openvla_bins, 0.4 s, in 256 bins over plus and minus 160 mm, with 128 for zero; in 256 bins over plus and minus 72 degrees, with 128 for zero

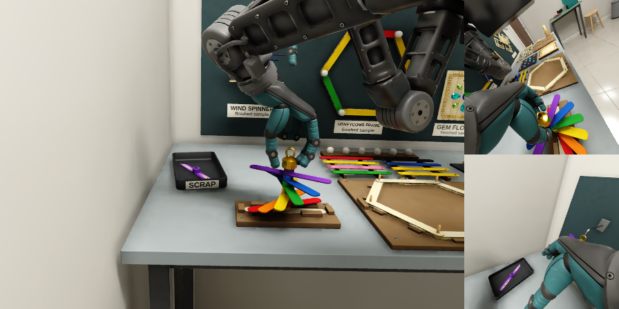R 87 -212 771, -31 95 2, -69 -25 68, 96, tips 15 -12 123, 21 106 124, 4 106 125, -13 107 122. L 98 8 599, -3 95 30, -94 7 -34, 36, tips 15 -21 124, 24 -72 125, 6 -72 125, -10 -40 66. Camera 300, 3 -95 -31

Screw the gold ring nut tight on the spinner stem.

128 128 128 128 128 128 255 128 128 128 128 128 128 128 128 128 128 128 128 128 128 128 131 53 103 95 128 128 128 128 128 128 128 128 128 128 128 128
